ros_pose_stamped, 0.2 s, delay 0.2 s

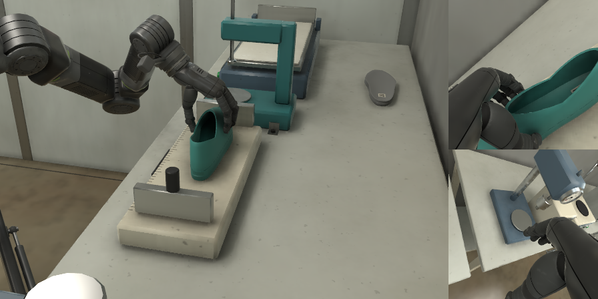R 512 35 339, 0 0 -100, 100 0 0, 96, tips 15 -12 123, 21 106 124, 4 106 125, -13 107 122, -28 104 102. L 262 543 102, 8 8 -99, -69 -71 -12, 57, tips 16 -10 124, 21 -82 126, 4 -82 126, -13 -80 122, -27 -76 109. Camera 1129 34 580, -75 47 -47, 53 85 1
right_pose: {position: {x: 0.5117, y: 0.0350, z: 0.3395}, orientation: {x: -0.707, y: -0.707, z: 0.001, w: 0.000}}
right_gripper: {position: 0.0960}
right_thumb: {thumb_x: 0.0149, thumb_y: -0.0120, thumb_z: 0.1231}
right_index: {index_x: 0.0211, index_y: 0.1056, index_z: 0.1242}
right_middle: {middle_x: 0.0039, middle_y: 0.1063, middle_z: 0.1253}
right_ring: {ring_x: -0.0126, ring_y: 0.1067, ring_z: 0.1216}
right_little: {little_x: -0.0282, little_y: 0.1043, little_z: 0.1022}
left_pose: {position: {x: 0.2621, y: 0.5427, z: 0.1017}, orientation: {x: -0.924, y: 0.377, z: -0.023, w: 0.054}}
left_gripper: {position: 0.0571}
left_thumb: {thumb_x: 0.0157, thumb_y: -0.0100, thumb_z: 0.1245}
left_index: {index_x: 0.0206, index_y: -0.0822, index_z: 0.1256}
left_middle: {middle_x: 0.0039, middle_y: -0.0820, middle_z: 0.1257}
left_ring: {ring_x: -0.0130, ring_y: -0.0800, ring_z: 0.1217}
left_little: {little_x: -0.0271, little_y: -0.0764, little_z: 0.1094}

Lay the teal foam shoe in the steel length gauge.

right_pose: {position: {x: 0.5117, y: 0.0356, z: 0.3394}, orientation: {x: -0.707, y: -0.707, z: 0.001, w: 0.000}}
left_pose: {position: {x: 0.2628, y: 0.5417, z: 0.1329}, orientation: {x: -0.925, y: 0.377, z: -0.022, w: 0.053}}
left_gripper: {position: 0.0691}
left_thumb: {thumb_x: 0.0158, thumb_y: -0.0022, thumb_z: 0.1245}
left_index: {index_x: 0.0209, index_y: -0.0918, index_z: 0.1257}
left_middle: {middle_x: 0.0039, middle_y: -0.0916, middle_z: 0.1258}
left_ring: {ring_x: -0.0128, ring_y: -0.0896, ring_z: 0.1217}
left_little: {little_x: -0.0272, little_y: -0.0901, little_z: 0.1095}
